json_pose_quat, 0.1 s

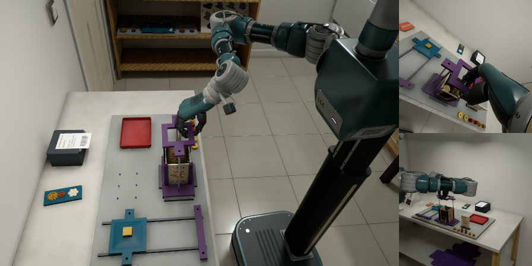R 465 -91 246, 0 0 -100, 100 -10 0, 13, tips 15 33 124, 24 61 125, 6 62 125, -10 42 56, -22 42 51. Base. Camera 609 552 916, -18 -68 -71, -98 20 6
{"arm": {"position": [0.465, -0.091, 0.246], "rotation": [0.002, -0.741, -0.671, 0.001], "gripper": 0.013, "thumb": [0.015, 0.033, 0.124], "index": [0.024, 0.061, 0.125], "middle": [0.006, 0.062, 0.125], "ring": [-0.010, 0.042, 0.056], "little": [-0.022, 0.042, 0.051]}, "base": [0.000, 0.000, 0.000]}

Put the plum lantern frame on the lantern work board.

{"arm": {"position": [0.473, -0.079, 0.261], "rotation": [0.001, -0.741, -0.671, 0.001], "gripper": 0.000, "thumb": [0.017, 0.050, 0.118], "index": [0.023, 0.053, 0.123], "middle": [0.006, 0.053, 0.122]}}
